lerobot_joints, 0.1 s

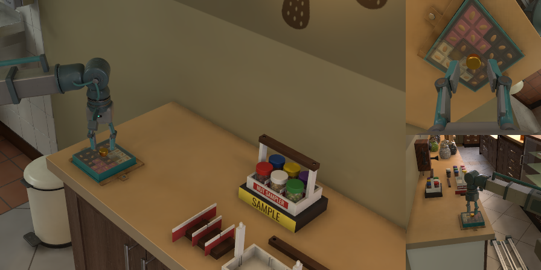R joints -49 98 97 97 0 -98 94, 474 487 75, 0 0 -100, -71 -70 0, 43. Torso joints 599. Base. Camera 1672 -304 1023, -59 60 -54, 70 71 2
{"j1.pos": -49.0, "j2.pos": 98.3, "j3.pos": 96.6, "j4.pos": 96.6, "j5.pos": -0.1, "j6.pos": -98.4, "j7.pos": 94.4, "grip.pos": 44, "t1.pos": 598.6, "forward.pos": 0.0, "left.pos": 0.0, "turn_left.pos": 0.0}

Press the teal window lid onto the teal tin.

{"j1.pos": -49.0, "j2.pos": 102.9, "j3.pos": 101.7, "j4.pos": 101.7, "j5.pos": -0.1, "j6.pos": -103.0, "j7.pos": 94.4, "grip.pos": 44, "t1.pos": 598.5, "forward.pos": 0.0, "left.pos": 0.0, "turn_left.pos": 0.0}
